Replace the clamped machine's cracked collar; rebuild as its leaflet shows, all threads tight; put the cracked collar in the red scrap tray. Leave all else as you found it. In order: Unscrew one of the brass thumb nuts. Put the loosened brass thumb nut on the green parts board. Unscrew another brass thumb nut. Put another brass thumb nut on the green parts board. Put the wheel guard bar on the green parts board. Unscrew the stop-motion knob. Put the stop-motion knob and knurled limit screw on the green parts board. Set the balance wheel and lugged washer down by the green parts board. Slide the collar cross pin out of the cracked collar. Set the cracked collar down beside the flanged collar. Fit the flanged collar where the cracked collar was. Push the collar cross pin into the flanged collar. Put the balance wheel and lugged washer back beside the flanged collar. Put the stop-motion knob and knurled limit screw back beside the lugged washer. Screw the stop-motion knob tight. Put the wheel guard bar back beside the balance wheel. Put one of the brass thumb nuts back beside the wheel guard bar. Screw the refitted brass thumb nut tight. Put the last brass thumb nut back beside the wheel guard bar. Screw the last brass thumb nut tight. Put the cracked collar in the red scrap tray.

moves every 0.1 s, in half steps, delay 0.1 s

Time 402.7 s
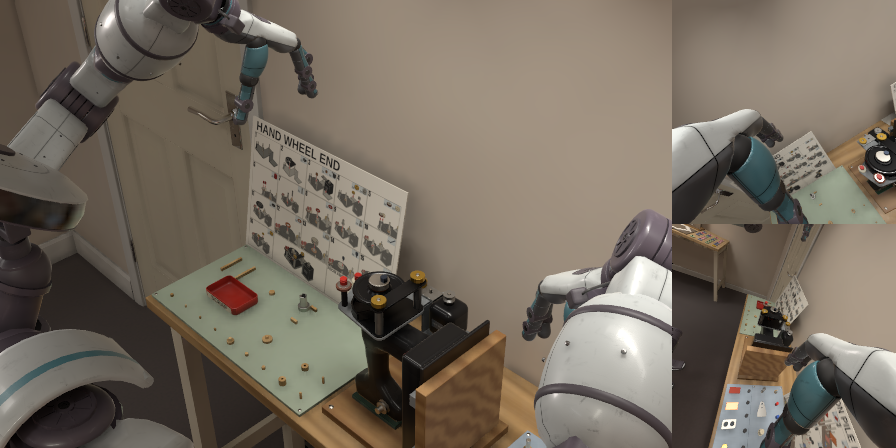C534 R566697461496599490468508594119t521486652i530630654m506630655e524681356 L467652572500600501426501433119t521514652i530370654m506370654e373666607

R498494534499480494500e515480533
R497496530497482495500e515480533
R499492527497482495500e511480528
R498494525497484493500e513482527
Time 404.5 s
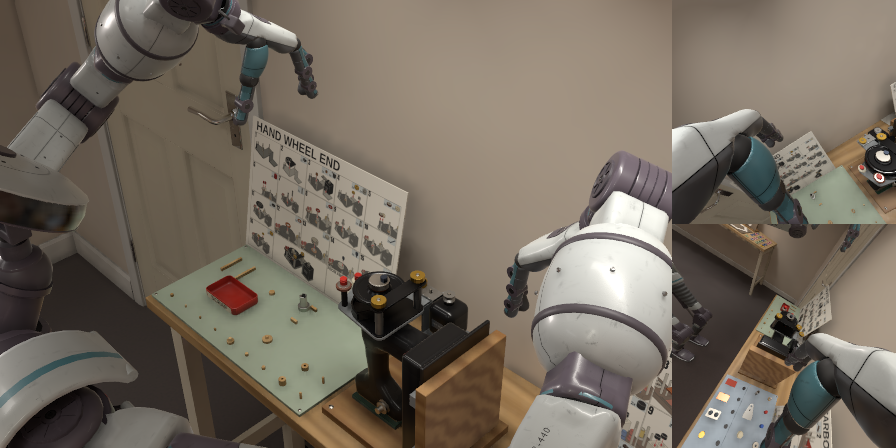C534 R566694475510599486443517580119t521486652i530630654m506630654e530671372 L467652572500600501426501433119t521514652i530370654m506370654e373666607

Ri493500499m502434457
Ri495500499m503448443
Rm503477457
hold
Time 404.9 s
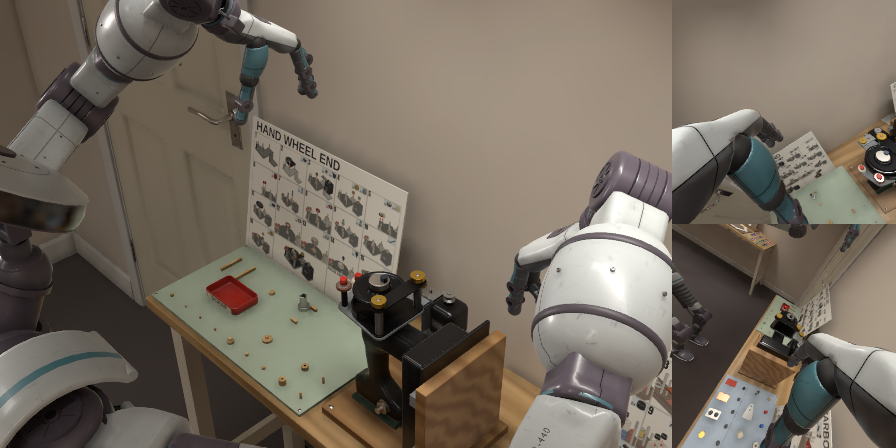C534 R566694475510599486443517580088t521486652i523629653m507560613e530671372 L467652572500600501426501433119t521514652i530370654m506370654e373666607

Rm500499494
hold
hold
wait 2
L501506493500508500500e483486501
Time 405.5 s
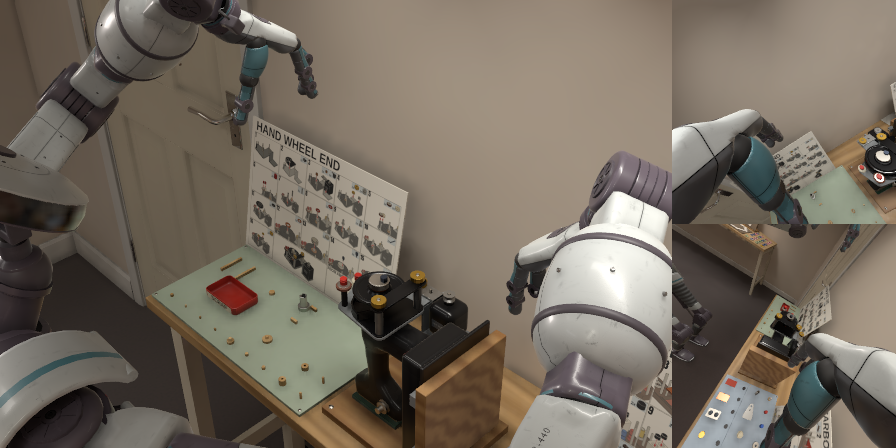C534 R566694475510599486443517580085t521486652i522629653m508554593e530671372 L467652572500600501426501433119t521514652i530370654m506370654e373666607

L504512485500518500500e469480504
L503518479500526500500e459482506
L505524473500532500500e463492506
L506528471499534498500e463496506
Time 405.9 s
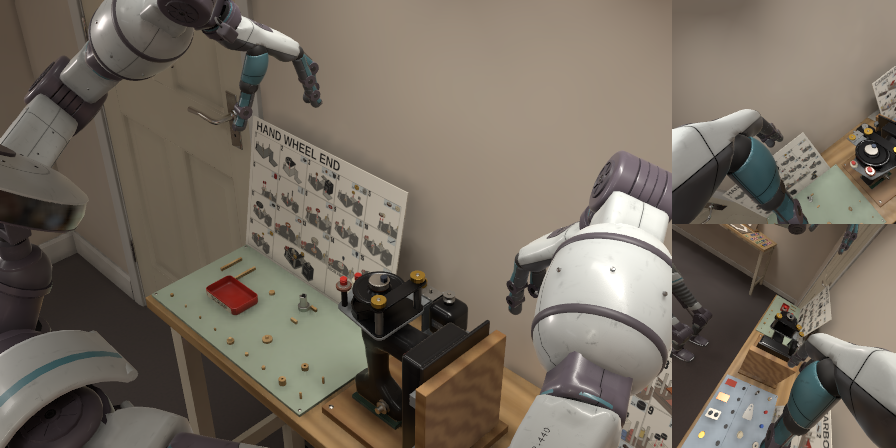C534 R566694475510599486443517580085t521486652i522629653m508554593e530671372 L468655569500600501418500443119t521514652i530370654m506370654e368663608

L507530468497538499500e468500506
L507530468497538499500e476510505
L506530466497538499500
L507530468497538499500
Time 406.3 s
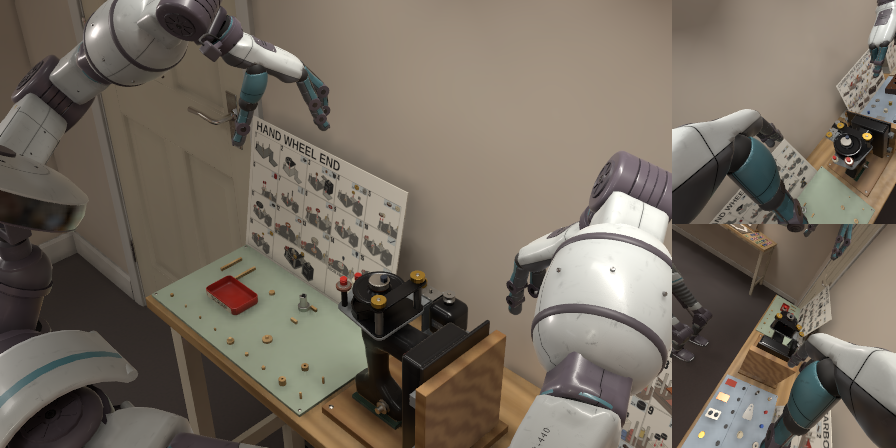C534 R566694475510599486443517580085t521486652i522629653m508554593e530671372 L470660563500600501406501466119t521514652i530370654m506370654e362663609

L507530468498538501500
L507530468498538501500
L507530468500538500500
L507530468499538498500e518546500
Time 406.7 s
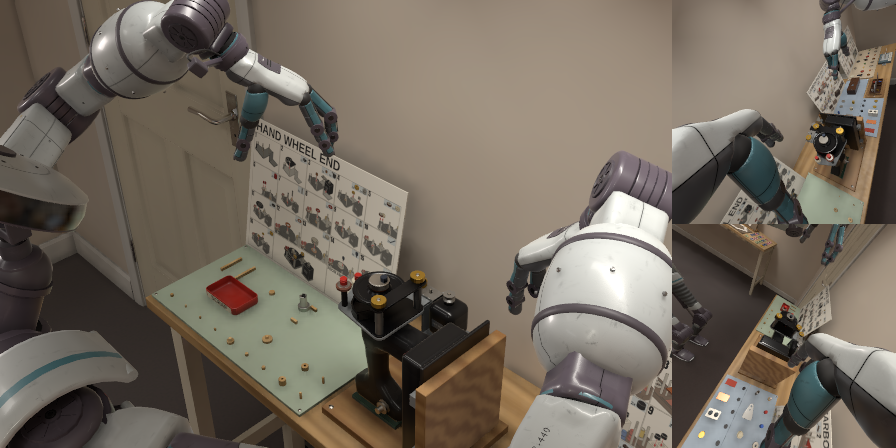C534 R566694475510599486443517580085t521486652i522629653m508554593e530671372 L471667556500600501400500493119t521514652i530370654m506370654e363669609

L507530468497538499500e522546499
L507530468498538501500e517536499
L508526470498536501500e514524498
L507524472498532501500e514524498
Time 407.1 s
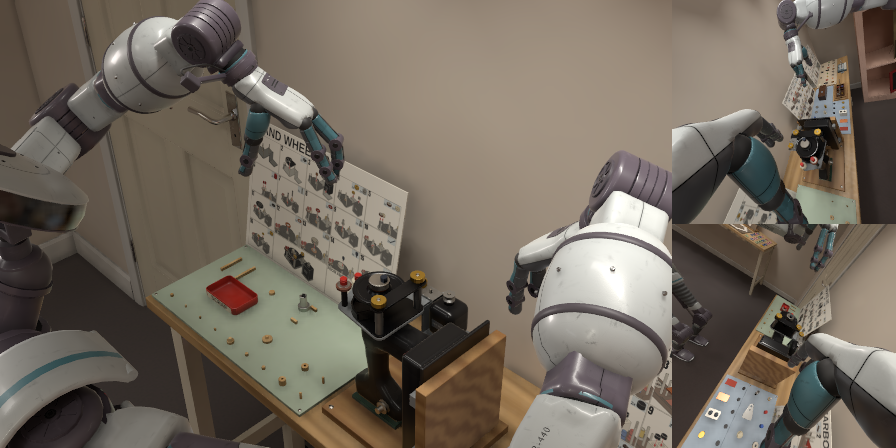C534 R566694475510599486443517580085t521486652i522629653m508554593e530671372 L473673549500600501402500520119t521514652i530370654m506370654e366677609

L504522476498528501500e521528497
L506520480500524500500e516520497
L505518482500522500500e516520497
L504510485500518500500e510510498
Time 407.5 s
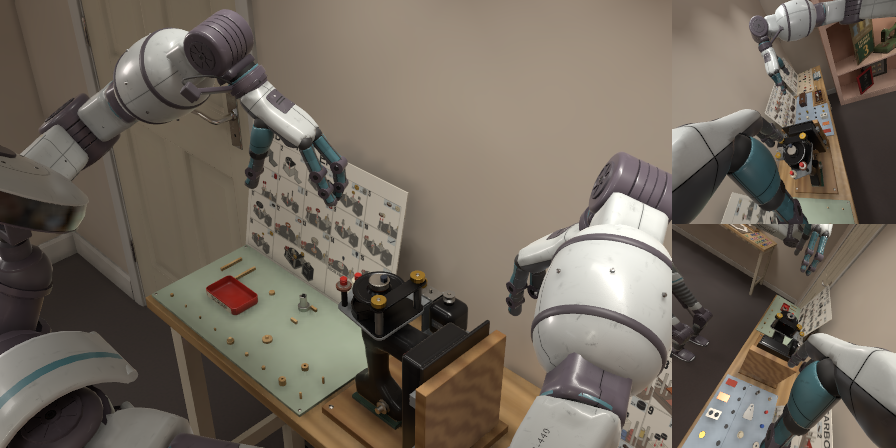C534 R566694475510598486443517580085t521486652i522629653m508554593e530671372 L473677545500600500407500537119t521514652i530370654m506370654e370682609

L501514488498514501500e510514498
hold
L501504497
hold
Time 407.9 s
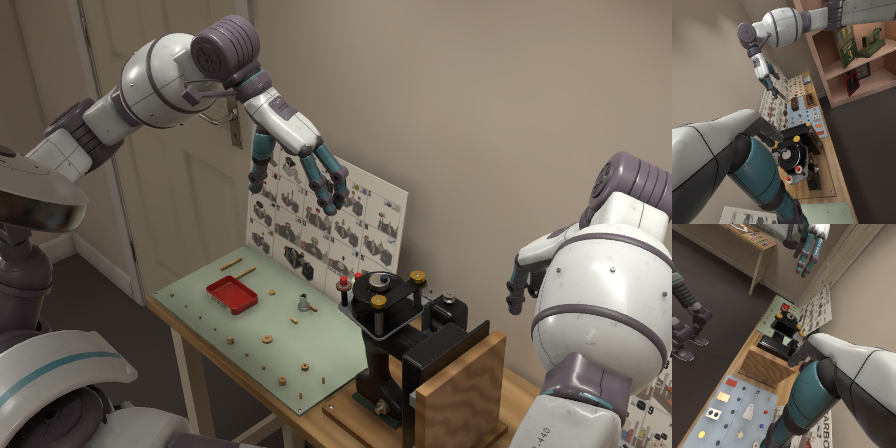C534 R566694475510599486443517580085t521486652i522629653m508554593e530671372 L474679543500600500411500546119t521514652i530370654m506370654e372685608

hold
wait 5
Li498500500m500512500
Li495500500m500542491
Li493500499m501567464
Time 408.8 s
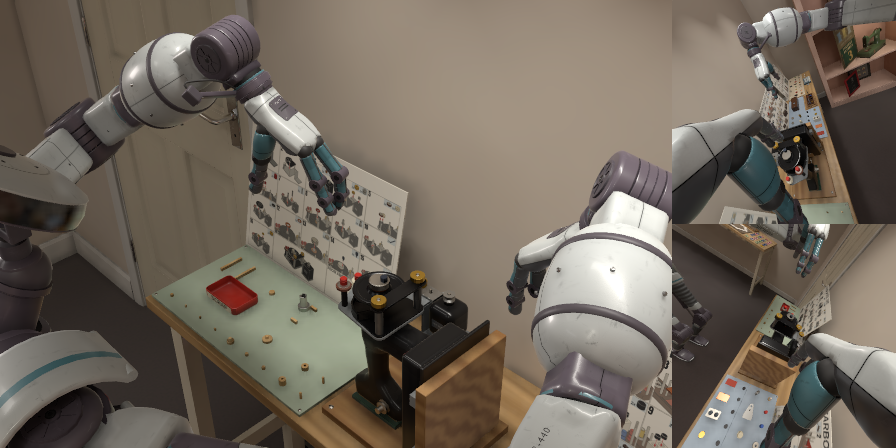C534 R566694475510599486443517580085t521486652i522629653m508554593e530671372 L474679542500600500411500546119t521514652i529370654m506373655e372684608

Li494500499m502557446
Lm501530456
Lm501508475
Lm501502490
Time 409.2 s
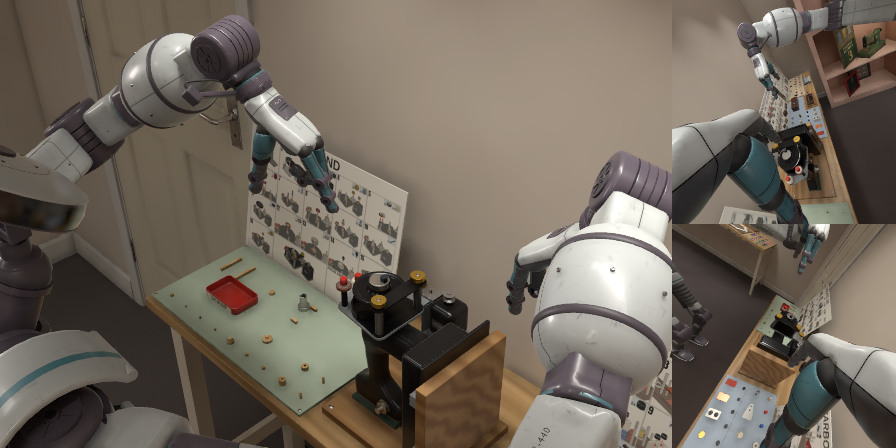C534 R566694475510599486443517580085t521486652i522629653m508554593e530671372 L474679542500600500411500546086t522514652i522371653m507444603e372684608

hold
hold
Lm500500499
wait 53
Rt500502501i499490502 L516510488500506500500t500498501i500509502
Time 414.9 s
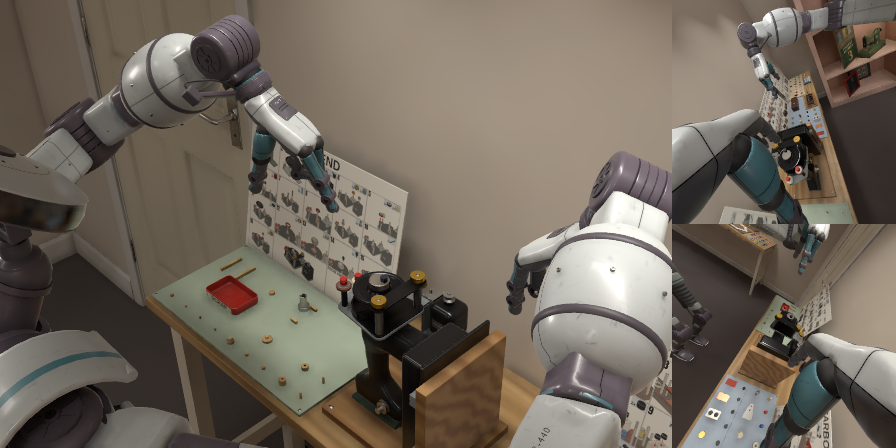C534 R566694475510599486443517580085t521486652i522629653m508554593e530671372 L474679542500600500411500546085t522514652i522371653m508446593e372684608

Rt500506501i500487502 L536522477499514498500t500494501i500513502
Rt500509501i500486501 L556536463496520497500t500491501i500514501
Rt500511501i500489500 L568544457496524497500t500489501i500512500
Rt500511501i500490500 L573546453498524496500t500489501i500510500
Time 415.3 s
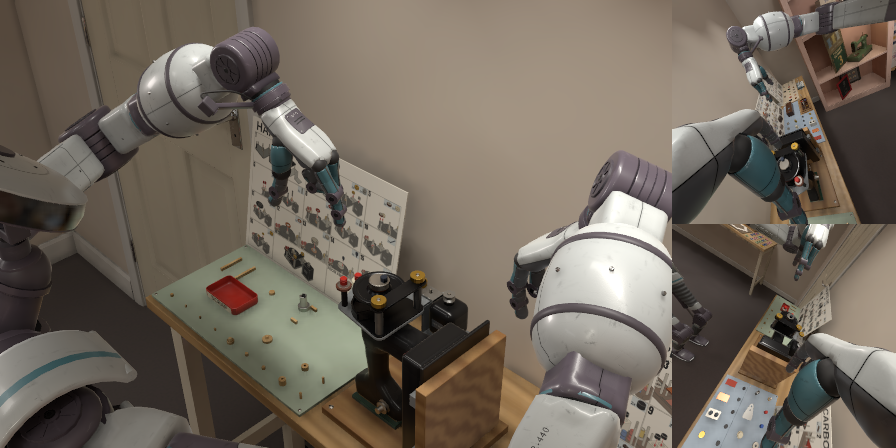C534 R566694475510598486443517580071t522493653i522614654m508554593e530671372 L482684537501600498417502555071t522508653i522386654m508446593e379688607

Ri500490500 L570544452497524495500i500510500
Rt500504498i500489500 L563540455497522495500t500496498i500510500e557526476
Rt500506499i500489500 L555534461497520495500t500494499i500511500
Rt500509499i500489500 L547528469498518496500t500491499i500511500
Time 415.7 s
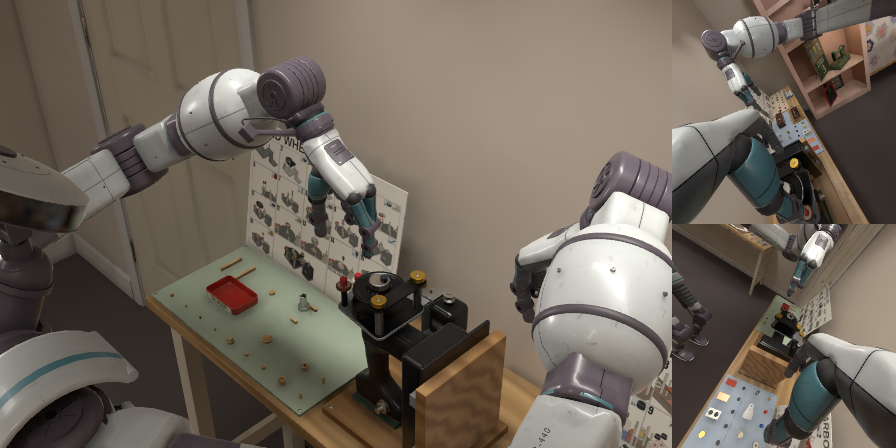C534 R566694475510598486443517580054t522503653i522601654m508554593e530671372 L496693528503600497427504568054t522497653i522399654m508446593e393694601

Rt500510500i501489500 L541526474496514497500t499490500i500511500
Rt500511500i501489500 L532520478499512498500t500489500i500504500
Rt500511500i501489500 L524516485499508498500t500489500i500504500
Rt500511500i501489500 L514508491499504498500t500489500i500503500
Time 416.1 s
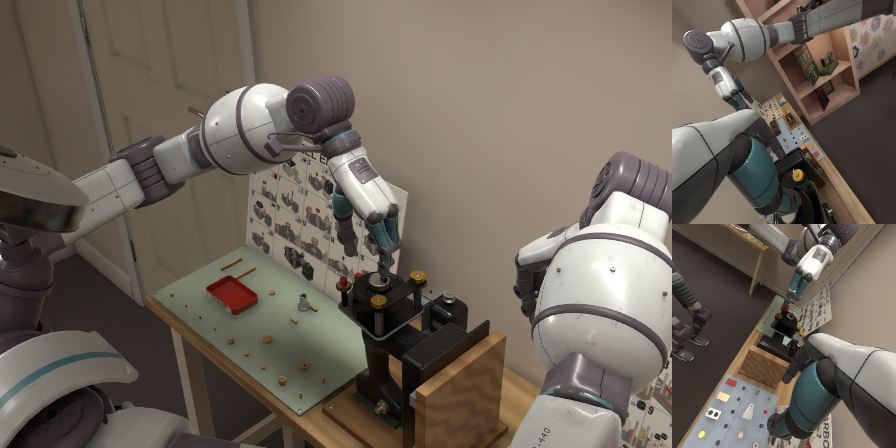C534 R566694475510598486443517580034t522516653i523587655m508554593e530671372 L504698522504600495435506576036t521484653i522409654m508446593e402698597

Rt500511500i501490500 Lt500489500
Rt499510500i500496500 Lt500497500i501505500
Rt500510500i500497500 Lt501485497i503519496m500500497
Rt500510500 Lt500500501i500501500m500499500
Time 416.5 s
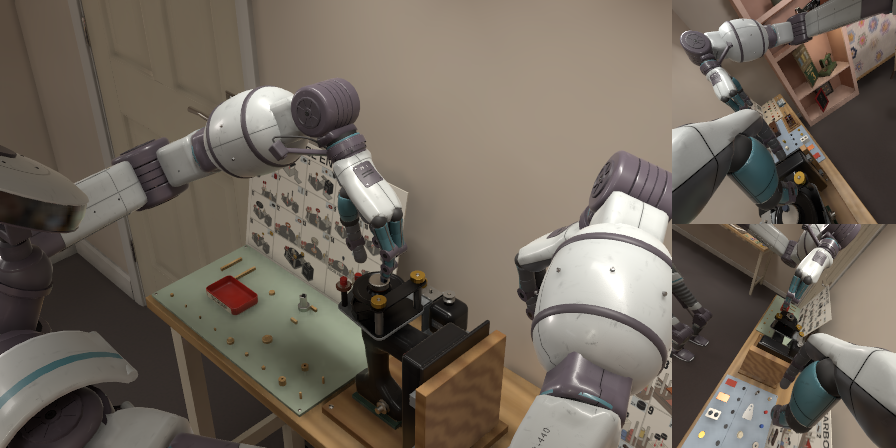C534 R566694475510599486443517580016t521529653i524577655m508554593e530671372 L505698522504600495436507576023t521474653i523414654m508446593e403699596

Rt500510500 Lt500502501i499496501m500500501
Rt501508498i502490497m500500499 Lt499504501i498490502
Rt500499500i500500501m500500501
Rt500500501i500502501m500500501 L500502500500502500500
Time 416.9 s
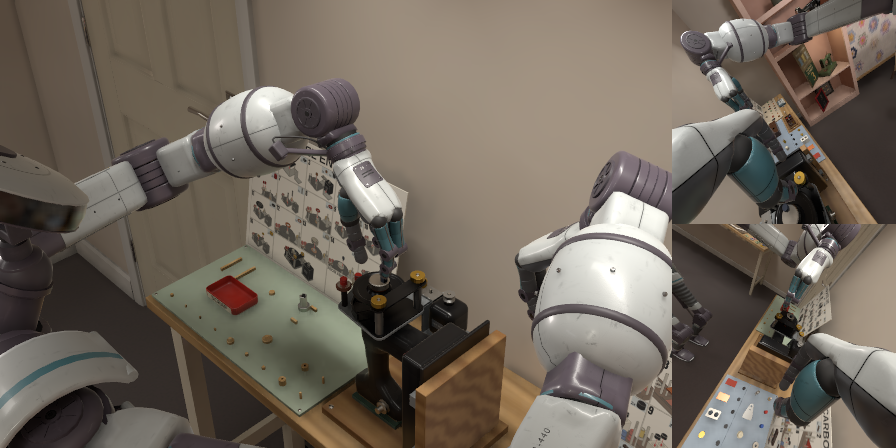C534 R566694475510599486443517580002t522540652i525571653m508554592e530671372 L506698522504600495435507576022t521472653i522414655m508446593e403699596

Rt500504499i500498499m500500499 L501510497500508500500t500499500
Rt502522493i503480492m500500496 L505520496500516500500
Rt500501500i500502500m500500499 L506534495500522500500
Ri498509503m500500502 L508544494500526500500
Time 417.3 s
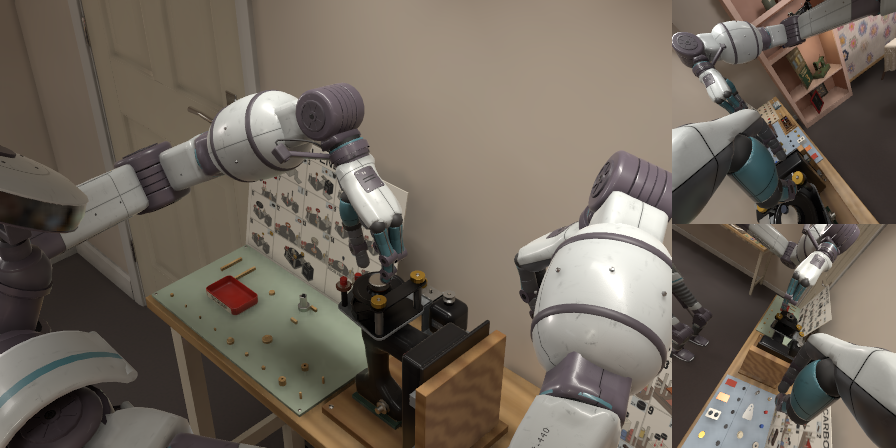C534 R566694475510598486443517580000t522548650i526564651m508554591e530671372 L506701521504600494442507581021t521471653i522413655m508446593e404700595

L506546495500526500500
Rm500500501 L505540496500522500500
L504532498500518500500
Ri500501500 L502530499500516500500e506510493
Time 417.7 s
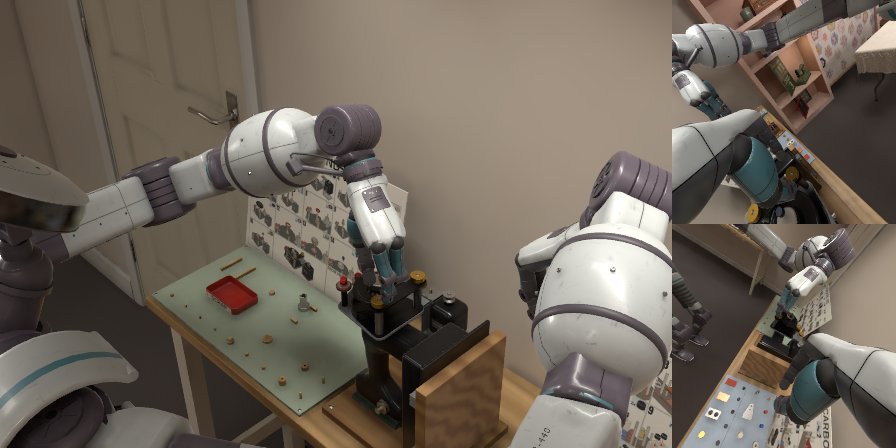C534 R566694475510598486443517580003t522541653i524575655m508554593e530671372 L507710520503600494456507590021t521471653i522413655m508446593e407706592

L502526499500510500500
L500520500500506500500
hold
hold
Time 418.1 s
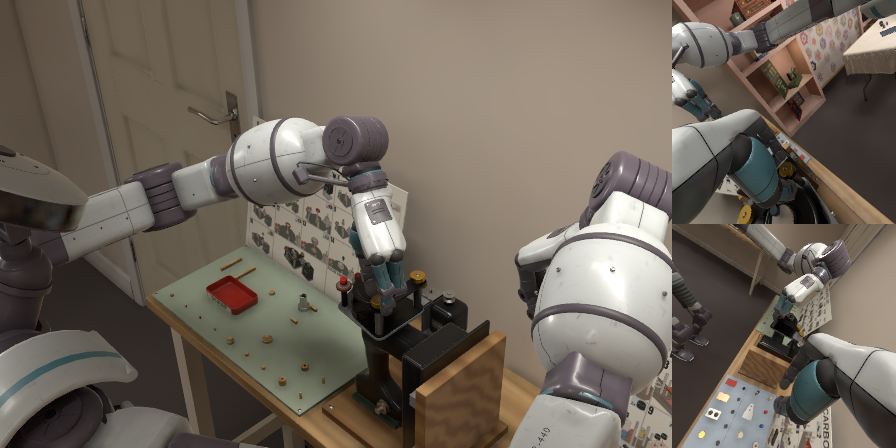C534 R566694475510599486443517580004t522541653i524575655m508554593e530671372 L507715520503600493463507592021t521471653i522413655m508446593e407709591

hold
Lt500497500i500504500
Lt500495500i501505500
Li501505500
Lt500496500i501505500
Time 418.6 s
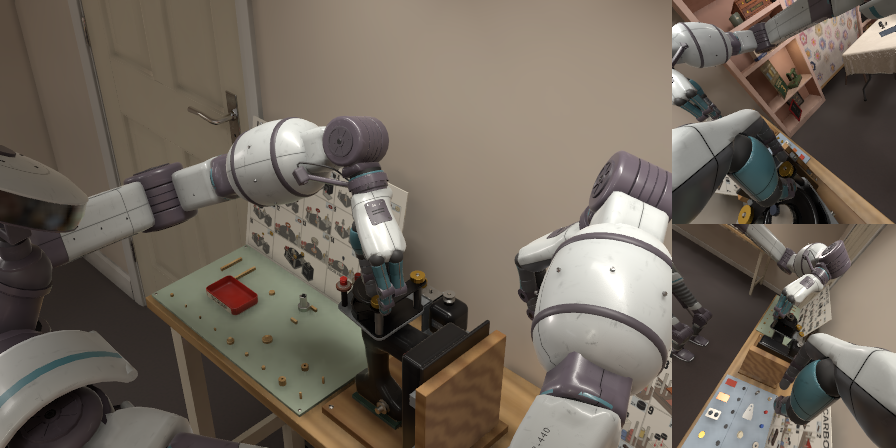C534 R566694475510599486443517580004t522540653i524575655m508554593e530671372 L507715520503600493462507592016t521468653i523417655m508446593e407709591

Lt500496500i500505500
Li500505500
Lt500496500i499500500
L500502500t500496500
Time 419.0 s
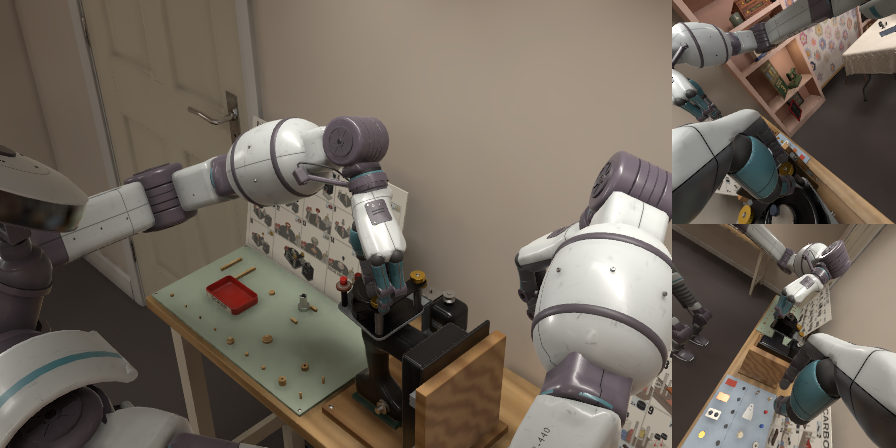C534 R566694475510599486443517580004t522540653i524575655m508554593e530671372 L507715520503600493462507592010t522464653i523421655m508446593e407709591

Lt500496500i500499500
Lt501491497i502513496m500500498
Lt502479493i504525492m500501496
Lt503470488i506533487
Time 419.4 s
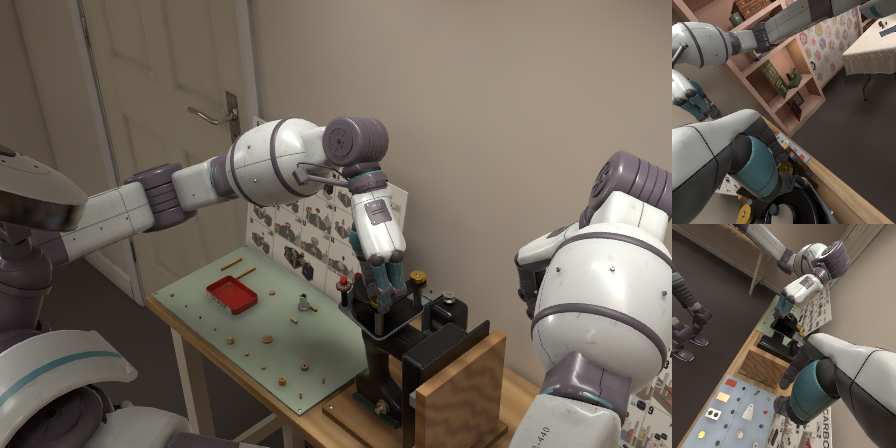C534 R566694475510599486443517580004t522540653i524575655m508554593e530671372 L507715520503600493462507592006t522460653i523422655m508446592e407709591

L500498500500492500500m500500496
L500498500500476500500t503470488m500500496
L498500501500466500500m500500496
L498500501500462500500m500500496
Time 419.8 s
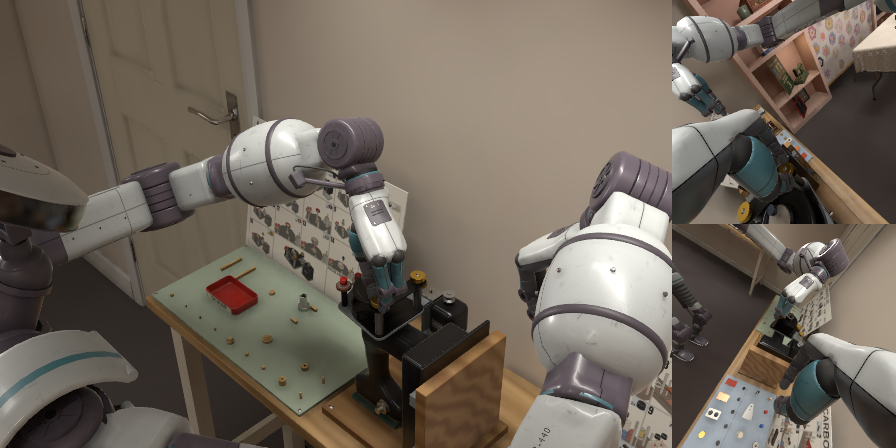C534 R566694475510599486443517580004t522540653i524575655m508554593e530671372 L507715520503600494453507588005t521460653i524424654m509446587e406709592

L500500500500460500500
L501500502500460500500t506470488m500500496
L501500502499462498500
L500500500501462497500m500500497
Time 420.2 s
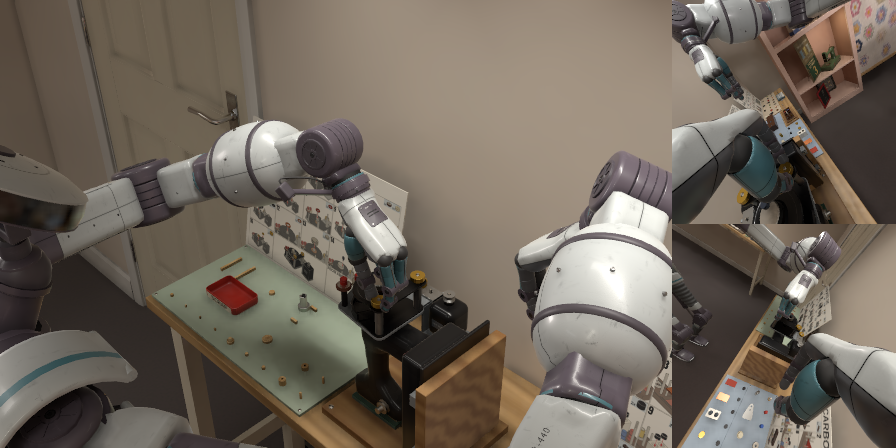C534 R566694475510599486443517580004t522540653i524575655m508554593e530671372 L507715520504600495430507572005t520460652i524424655m509446582e401708595

L498500501500460500500m500499498e482486513
L500500500500460500500
L500500500500470500500t506470489m500498498
hold
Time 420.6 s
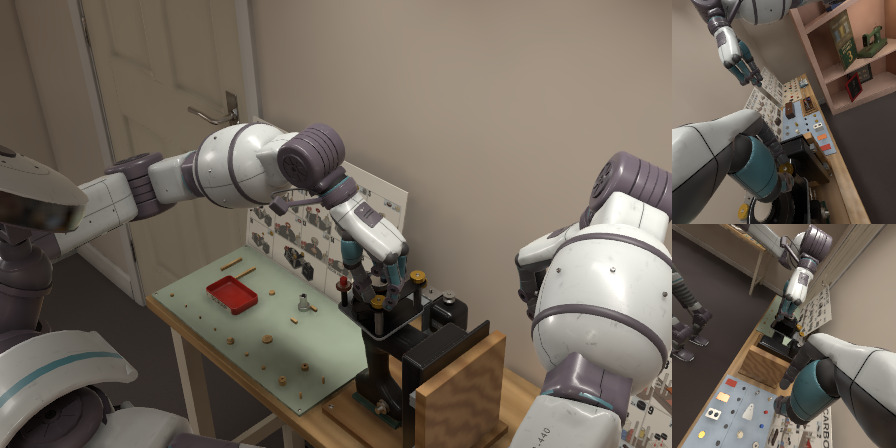C534 R566694475510599486443517580004t522540653i524575655m508554593e530671372 L507715520506600496414507550005t520460652i524424655m509445580e397706597

L501500502500496500500
hold
hold
Lt503484495i502516495
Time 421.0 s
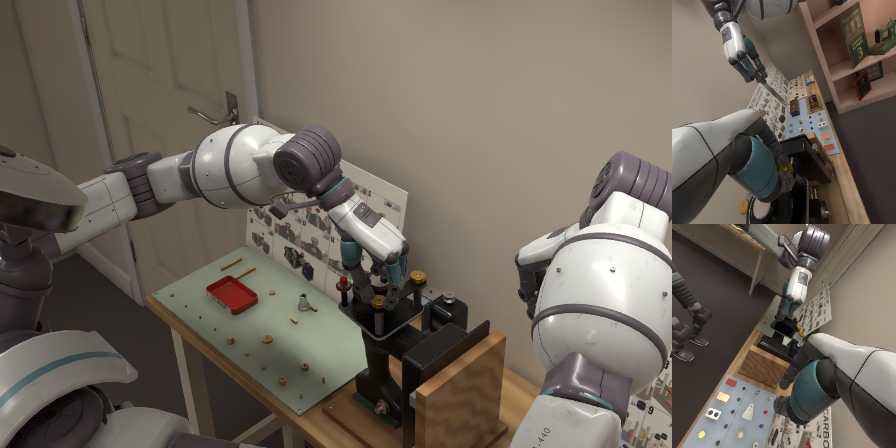C534 R566694475510599486443517580004t522540653i524575655m508554593e530671372 L507715520506600496412507547006t521460653i524424655m509444578e397706597

Lt499500500i500501500
Lt500501500i500499500
hold
Lt500500499i500500499
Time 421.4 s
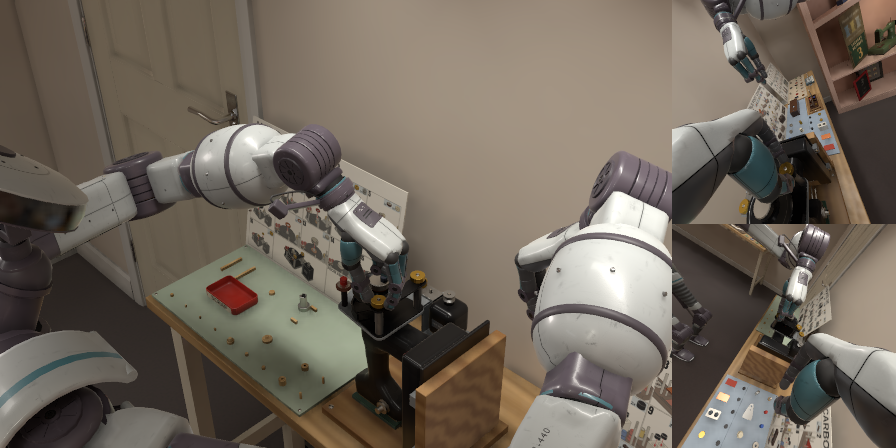C534 R566694475510599486443517580004t522540653i524575655m508554593e530671372 L507715520506600497412507547009t521463653i524422655m509444578e397706597

Lt500501500i500499500
Lt500505500i499496500m500500501
Lt500506500i499494500m500501506
Lt500504500m500501507
Li500498500m500500507
Lm500499505
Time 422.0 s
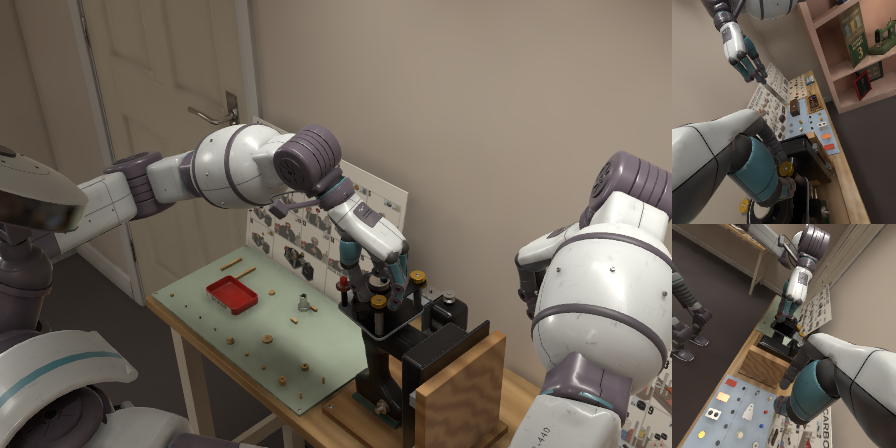C534 R566694475510599486443517580004t522540653i524575655m508554593e530671372 L507715520506600497412507547017t521468653i523416655m509445583e397706597

Li500501500m500500503
Lm500500503
Lm500500503
hold
L492498488500502500500t501501500m500501503
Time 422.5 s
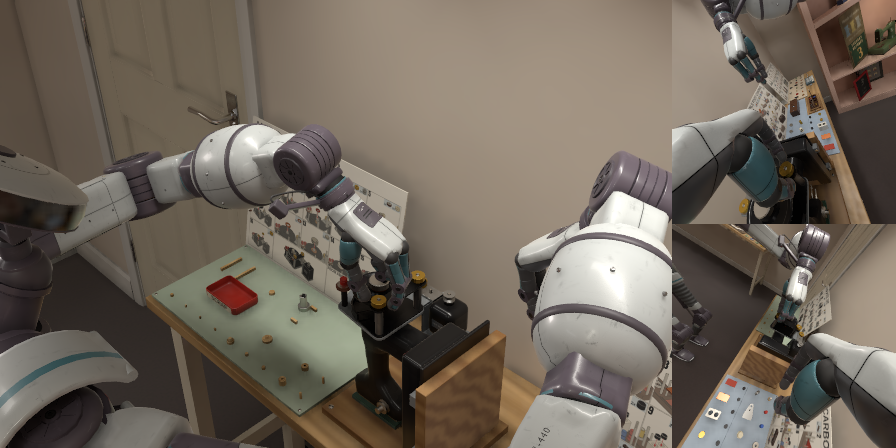C534 R566694475510599486443517580004t522540653i524575655m508554593e530671372 L507715520506600497412507547017t521468653i523416655m509445590e397706597

L481496469502506499500t501497500i500504499m500501501
L470496468502506499500t501500500i500501500m500501502
L462498494t501498500i500502500m500500501
L477498522t501494499i501506499m500500498
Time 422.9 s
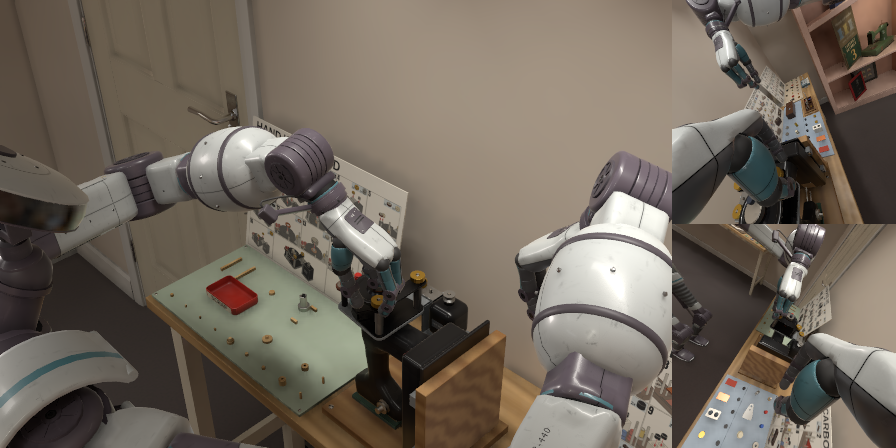C534 R566694475510599486443517580004t522540653i524575655m508554593e530671372 L503714515506600497413507549015t522467653i523418654m509446592e397706597

L511500537t500500501i499500500m500500501
L533500547i499497501m500500501
L534502564t499503501i498494501e490490507
L543506555i498499500
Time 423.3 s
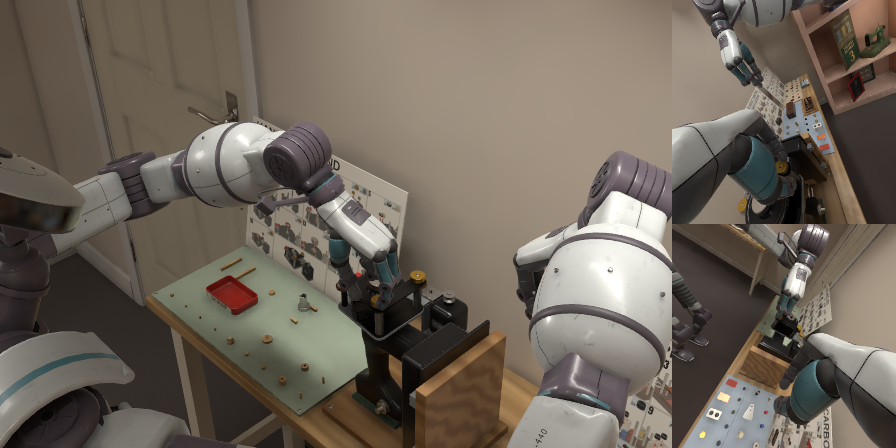C534 R566693474510599486443517580004t522540653i524575655m508554593e530671372 L504713521507600497414508550016t522467653i524414655m509446593e395706598

L562512509
L550504466i500501500
L507498448
L472496445
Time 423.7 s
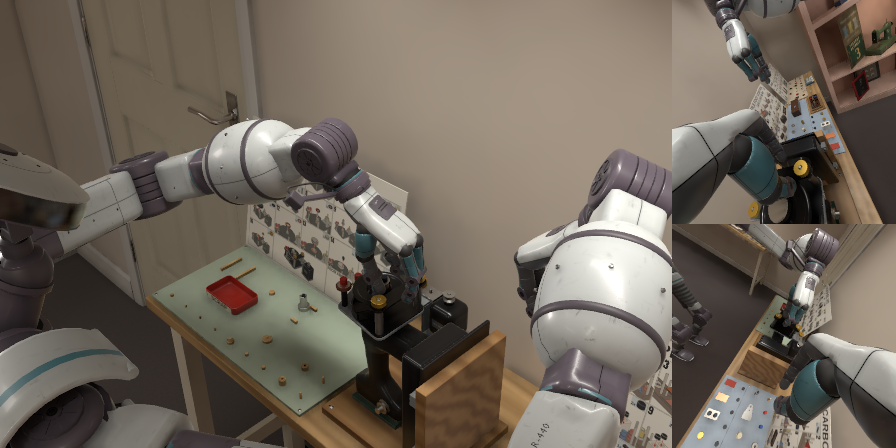C534 R566694476510598486443518580004t522540653i524575655m508554593e530671372 L513715524506600496413507550016t521467653i523415655m509446593e400705596

L469498444i500501500
L463500458t509496500
L444500498t509491499
L453500533
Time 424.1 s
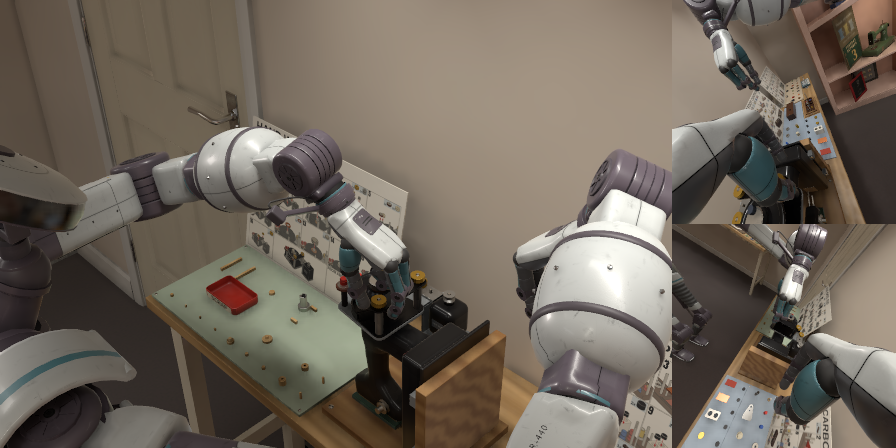C534 R566694475510598486443517580004t522540653i524575655m508554593e530671372 L506714514506600497413507550017t521469654i523416655m509446593e401705595

L495500546498500501500t500499500
L526500550e493494503
L531502561t498501500e488490508
L537504547i499506499e503492501
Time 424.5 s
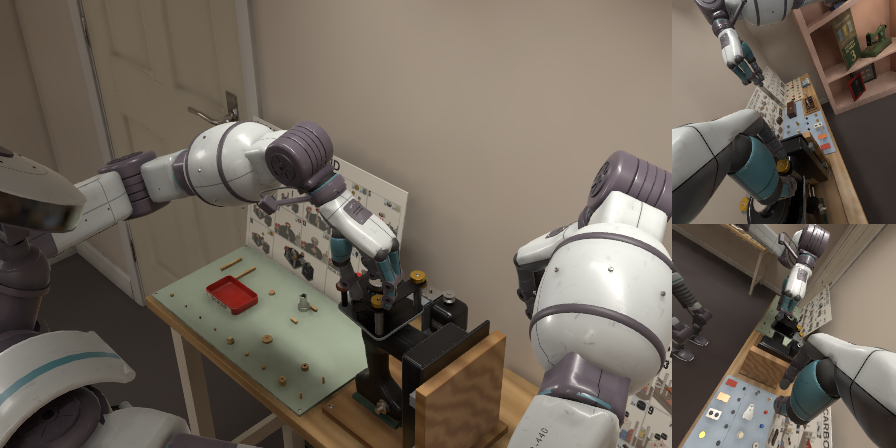C534 R566693475510598486443517580004t522540653i524575655m508554593e530671372 L504714521507600496414508550018t523467653i523411656m509446593e395706598

L557506504i500507499
L549500464i500502499
L508500450
L474498448i500499500
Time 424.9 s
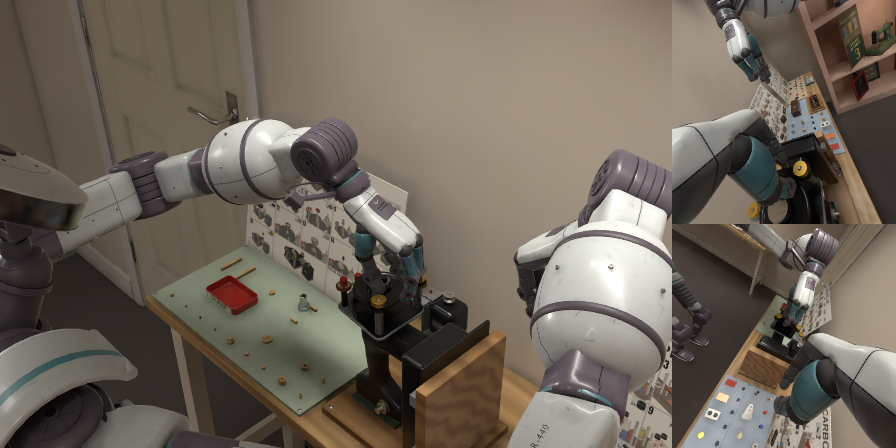C534 R566694475510598486443517580004t522540653i524575655m508554593e530671372 L513714522505600496413507549015t521467653i523418654m509446593e400705596

L469498444
L463498458t508496500
L443500496t509491500
L453500533t504495500
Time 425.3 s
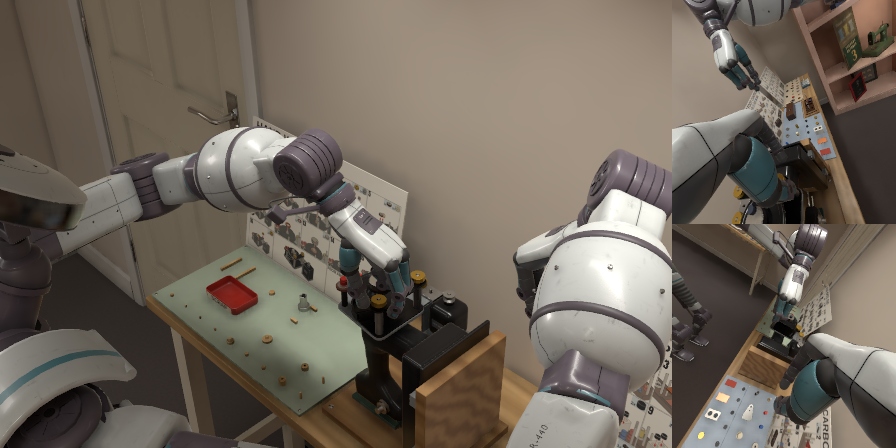C534 R566694475510598486443517580004t522540653i524576655m508554593e530671372 L506714514506600497413507550018t521469653i523417655m509446593e401705595

L495500546t500499500e469498514
L526500552e494492505
L531502561t498501500
L536506545i499506499
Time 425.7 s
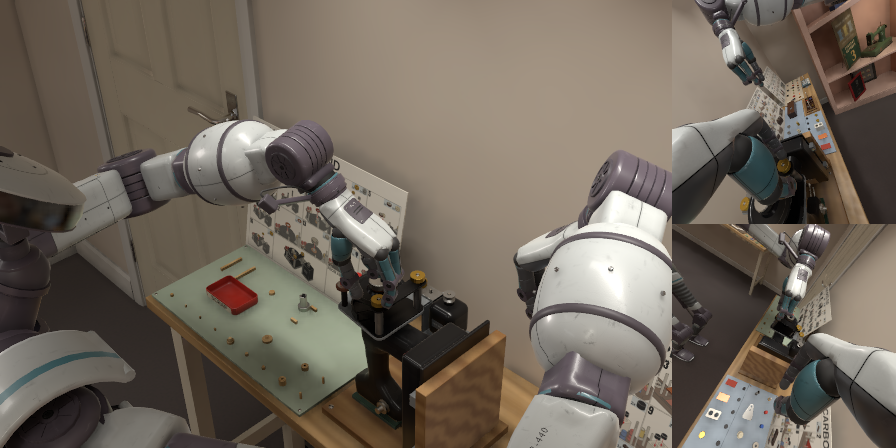C534 R566694474510599486443517580004t522540653i524575655m508554593e530671372 L505713522507600497414507550018t522467653i523411656m509446593e394705598

L556504502i500507499
L547500465i500502500
L506500451
L474498448
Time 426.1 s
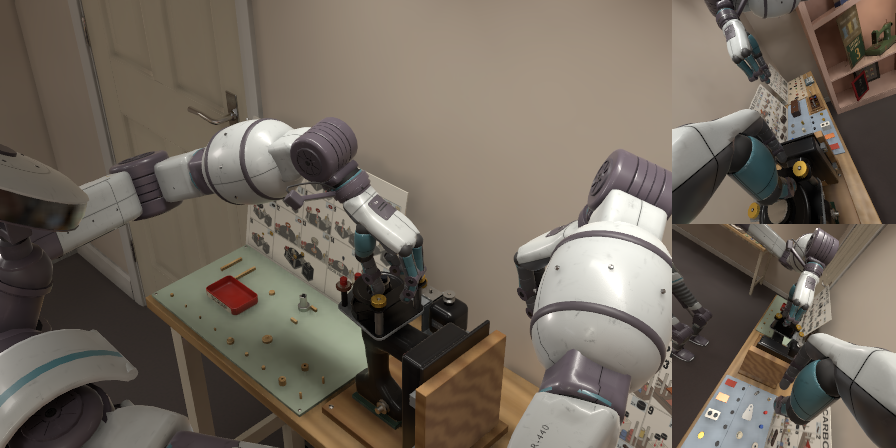C534 R566694475510598486443517580004t522540653i524576655m508554593e530671372 L513714522505600496413507549016t521467653i523417655m509446593e400705596

L471498443
L463500458t508496500
L443500496t509491499e457500520
L453500533t503495499
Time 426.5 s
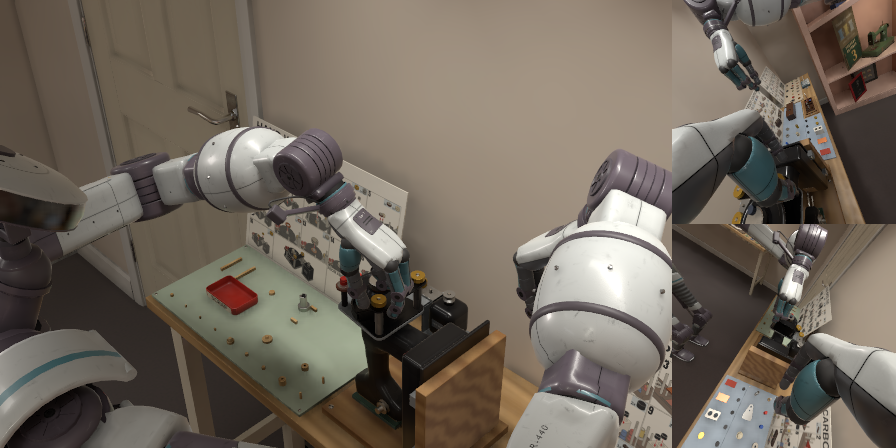C534 R566694475510598486443517580004t522540653i524576655m508554593e530671372 L506714514506600497413507550017t521469654i523417655m509446593e401706595

L495498546t500499500
L526502550t498500500
L531502561i499500500
L538504548i499506499
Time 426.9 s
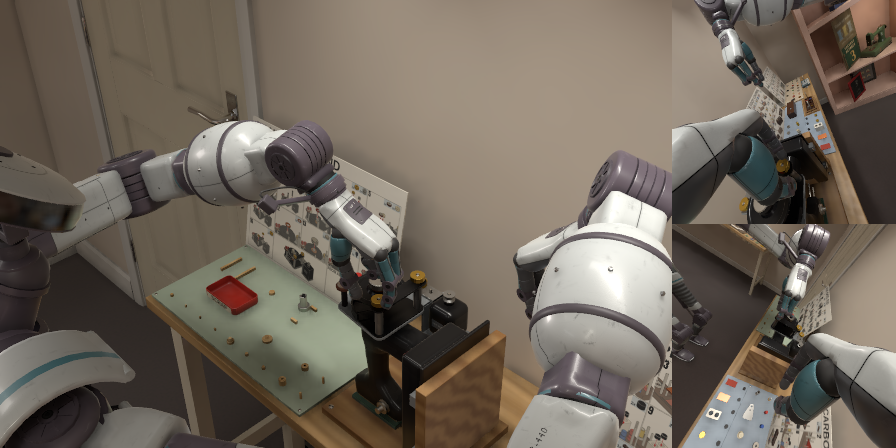C534 R566694474510599486443517580004t522540653i524576655m508554593e530671372 L505713522507600497414507550018t522467653i523411656m509446593e394706598

L557504504i500507498
L547500465i500502499
L505500449
L475498447e503496501
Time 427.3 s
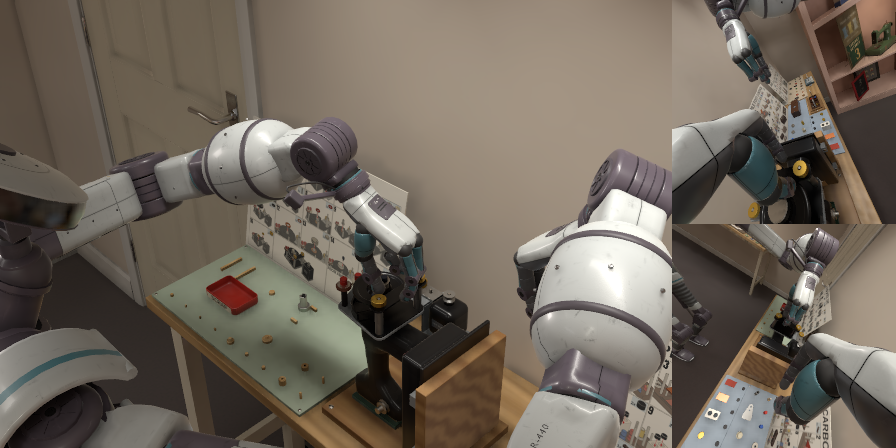C534 R566694475510598486443517580004t522540653i524576655m508554593e530671372 L513714523505600496413507549015t521467653i523417654m509446593e400705596

L471498443t502500500
L463498458t508496500
L442500494t510491500
L453500533t504495500
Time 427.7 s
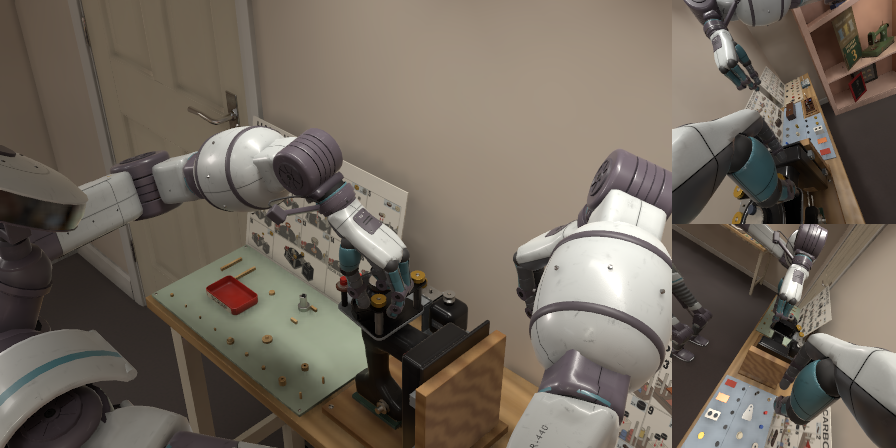C534 R566694475510598486443517580004t522540653i524576655m508554593e530671372 L506714514506600497413507550017t521469653i523417654m509446593e401705596

L495500546t500499500
L526500552
L531502561t498501500
L537504547
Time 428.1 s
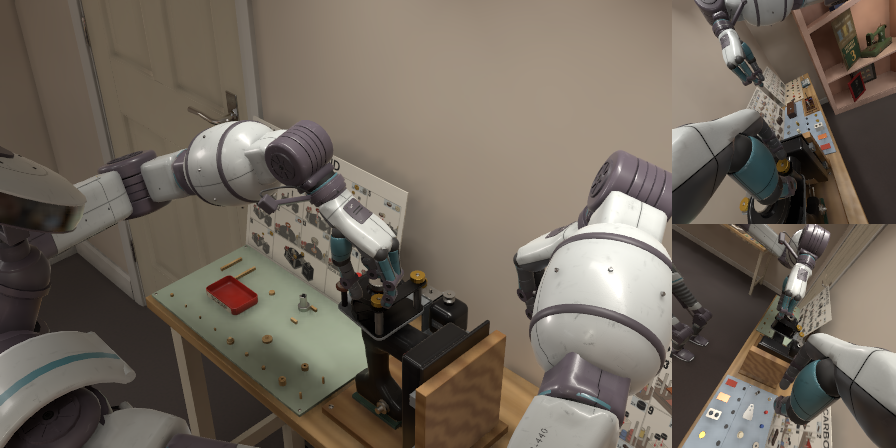C534 R566694474510599486443517580004t522540653i524576655m508554593e530671372 L505713522507600497414507550018t522467653i523411655m509446593e395706598

L557504504i500507500e541490483
L549500464i500502500e553488477
L506500451e525494488
L473500446e505502496
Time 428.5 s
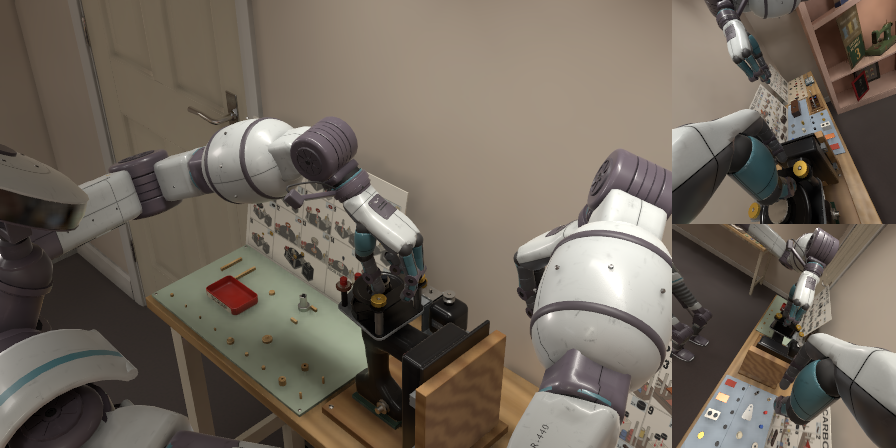C534 R566694475510598486443517580004t522540653i524576655m508554593e530671372 L513714522506600496413507549015t521467653i523417655m509446593e400705596

L471498443i500499500e505500497
L463500458t508496500e498502501
L443500496t509490499e458506519
L453500533
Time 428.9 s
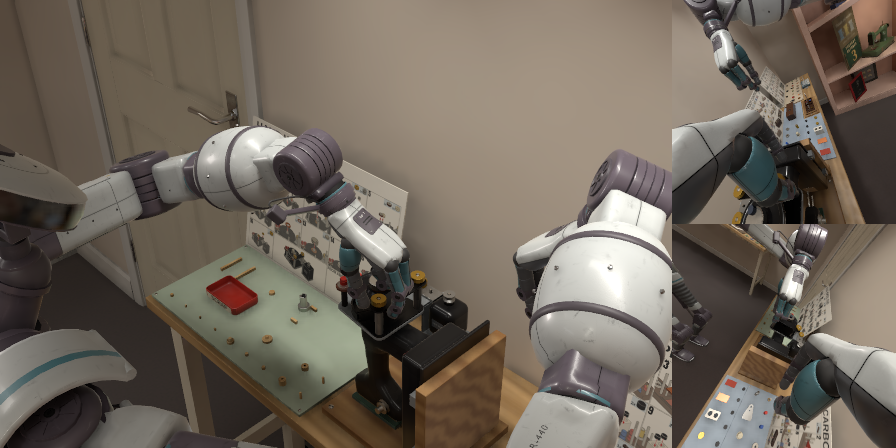C534 R566694475510598486443517580004t522540653i524576655m508554593e530671372 L506714514506600497413507550017t521469654i523417655m509446593e401705596

L495498546t500499500
L526500552t498501500
L531502561
L537504547i499507499
